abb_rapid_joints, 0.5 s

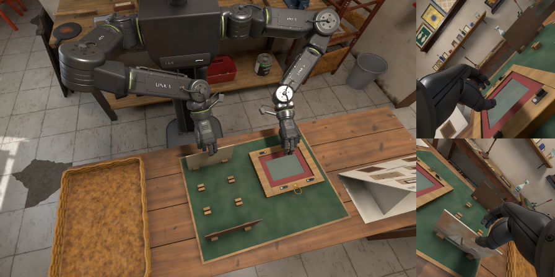R joints 112 12 -114 115 58 -70 106, 472 50 171, 7 1 -100, 99 14 8, 28, tips 13 19 105, 20 60 105, 5 60 105, -8 34 56, -18 33 50. L joints 84 86 -116 128 -11 -43 96, 485 336 99, 48 5 -88, -88 5 -48, 31, tips 13 -18 104, 20 -61 105, 5 -61 105, -9 -34 56, -18 -33 50. Torso joints 737. Base. Camera 795 1 808, -49 6 -87, 14 99 -1
T_ROB_R: MoveAbsJ [111.7,11.8,-113.7,114.6,58.0,-69.7,105.9], vmax, fine, tool0;
T_ROB_R: g_MoveTo 28.0;
T_ROB_R: Set_thumb [12.6,19.2,104.6];
T_ROB_R: Set_index [19.6,59.9,105.3];
T_ROB_R: Set_middle [5.2,59.6,105.3];
T_ROB_R: Set_ring [-8.5,33.8,55.6];
T_ROB_R: Set_little [-17.9,32.8,50.4];
T_ROB_L: MoveAbsJ [84.2,86.1,-116.1,128.0,-11.3,-42.7,95.8], vmax, fine, tool0;
T_ROB_L: g_MoveTo 30.7;
T_ROB_L: Set_thumb [12.7,-17.6,104.4];
T_ROB_L: Set_index [20.1,-61.0,105.2];
T_ROB_L: Set_middle [5.4,-60.6,105.0];
T_ROB_L: Set_ring [-8.7,-33.8,55.7];
T_ROB_L: Set_little [-18.3,-32.6,50.1];
Set_torso [736.8];
Set_base [0.0,0.0,0.0];

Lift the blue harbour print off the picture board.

T_ROB_R: MoveAbsJ [109.9,11.4,-114.9,114.4,55.6,-69.5,107.1], vmax, fine, tool0;
T_ROB_R: g_MoveTo 16.8;
T_ROB_R: Set_thumb [12.6,25.2,104.6];
T_ROB_R: Set_index [19.6,54.9,105.3];
T_ROB_R: Set_middle [5.2,54.6,105.3];
T_ROB_R: Set_ring [-8.5,33.9,55.6];
T_ROB_R: Set_little [-17.2,32.9,50.4];
T_ROB_L: MoveAbsJ [84.2,86.1,-116.1,128.1,-11.1,-42.8,95.7], vmax, fine, tool0;
T_ROB_L: g_MoveTo 38.5;
T_ROB_L: Set_thumb [12.7,-13.6,104.4];
T_ROB_L: Set_index [20.1,-65.0,105.2];
T_ROB_L: Set_middle [5.4,-64.6,105.0];
T_ROB_L: Set_ring [-8.8,-33.9,55.9];
T_ROB_L: Set_little [-18.1,-32.6,50.1];
Set_base [-0.1,0.0,0.0];
